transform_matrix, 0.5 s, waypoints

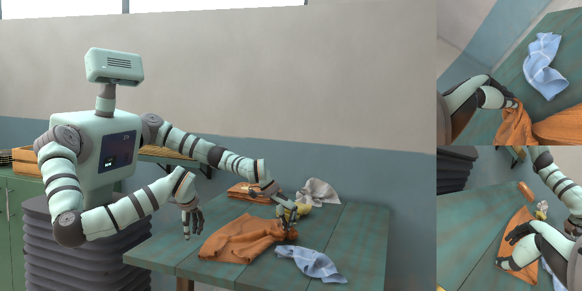R 463 -108 873, 0 0 -100, 0 100 0, 37, tips 13 15 104, 18 64 105, 3 64 105. L 690 111 860, 4 4 -100, -99 -12 -4, 0, tips 14 -36 105, 18 -45 106, 3 -37 105. Base. Camera 985 -1119 1324, -40 90 -16, 91 41 3
right matrix: -1.000 0.002 0.002 0.463 0.002 1.000 -0.002 -0.108 -0.002 -0.002 -1.000 0.873; gripper: 0.037; thumb: 0.013 0.015 0.104; index: 0.018 0.064 0.105; middle: 0.003 0.064 0.105
left matrix: 0.126 -0.991 0.038 0.690 -0.991 -0.124 0.044 0.111 -0.039 -0.043 -0.998 0.860; gripper: 0.000; thumb: 0.014 -0.036 0.105; index: 0.018 -0.045 0.106; middle: 0.003 -0.037 0.105
base: 0.000 0.000 0.000

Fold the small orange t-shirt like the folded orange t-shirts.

right matrix: -1.000 0.002 0.002 0.463 0.002 1.000 -0.001 -0.108 -0.002 -0.001 -1.000 0.873; thumb: 0.013 0.014 0.104
left matrix: 0.339 -0.938 0.077 0.713 -0.941 -0.337 0.030 0.101 -0.002 -0.082 -0.997 0.839; thumb: 0.019 -0.079 0.079; index: 0.015 -0.015 0.089; middle: 0.005 -0.024 0.096
